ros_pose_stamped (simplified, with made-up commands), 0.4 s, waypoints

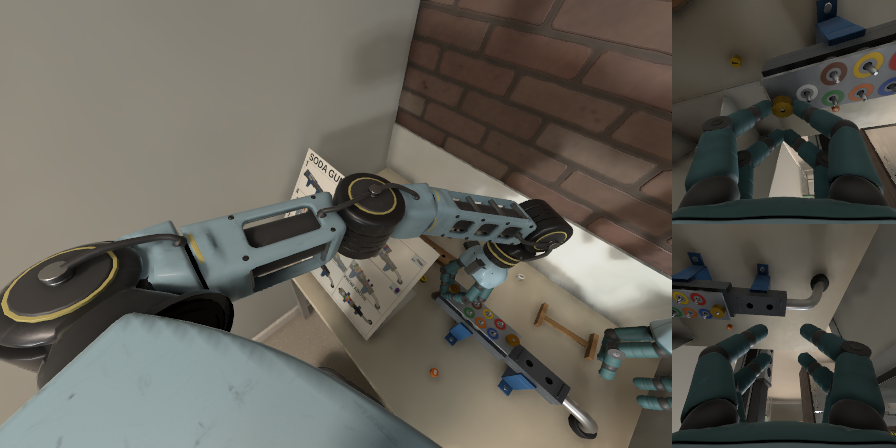R 377 -343 1052, -33 10 -94, -27 -96 0, 33, tips 19 -24 131, 19 25 131, -19 24 131, -19 -24 131. L 429 -88 973, -27 21 -94, -61 -79 0, 17, tips 18 15 130, 19 -18 130, -19 -6 130, -19 6 130. Base. Camera 118 35 1497, 52 31 -80, 50 -86 0
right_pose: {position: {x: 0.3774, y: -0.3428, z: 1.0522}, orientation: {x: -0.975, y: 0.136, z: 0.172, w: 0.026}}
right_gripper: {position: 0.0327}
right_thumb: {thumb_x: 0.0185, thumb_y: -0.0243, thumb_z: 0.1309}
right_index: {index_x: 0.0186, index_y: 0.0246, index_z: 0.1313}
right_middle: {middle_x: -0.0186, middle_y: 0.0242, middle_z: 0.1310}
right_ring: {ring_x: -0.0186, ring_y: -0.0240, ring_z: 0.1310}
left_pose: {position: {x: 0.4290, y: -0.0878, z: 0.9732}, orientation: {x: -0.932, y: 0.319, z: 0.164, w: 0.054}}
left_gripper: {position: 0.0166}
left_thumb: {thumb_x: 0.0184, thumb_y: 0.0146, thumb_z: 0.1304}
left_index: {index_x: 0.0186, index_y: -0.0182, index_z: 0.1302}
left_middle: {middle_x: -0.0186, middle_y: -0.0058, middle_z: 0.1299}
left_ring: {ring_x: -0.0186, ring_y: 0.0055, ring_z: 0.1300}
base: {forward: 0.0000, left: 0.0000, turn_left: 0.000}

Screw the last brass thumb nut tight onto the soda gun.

right_pose: {position: {x: 0.3773, y: -0.3433, z: 1.0520}, orientation: {x: -0.976, y: 0.135, z: 0.170, w: 0.024}}
right_index: {index_x: 0.0186, index_y: 0.0245, index_z: 0.1313}
right_middle: {middle_x: -0.0186, middle_y: 0.0240, middle_z: 0.1311}
right_ring: {ring_x: -0.0186, ring_y: -0.0242, ring_z: 0.1310}
left_pose: {position: {x: 0.4427, y: -0.0809, z: 0.9736}, orientation: {x: -0.661, y: 0.730, z: 0.115, w: 0.131}}
left_gripper: {position: 0.0022}
left_thumb: {thumb_x: 0.0185, thumb_y: 0.0079, thumb_z: 0.1277}
left_index: {index_x: 0.0186, index_y: -0.0055, index_z: 0.1254}
left_middle: {middle_x: -0.0186, middle_y: 0.0049, middle_z: 0.1243}
left_ring: {ring_x: -0.0186, ring_y: -0.0052, ring_z: 0.1245}
base: {forward: 0.0000, left: -0.0001, turn_left: 0.000}
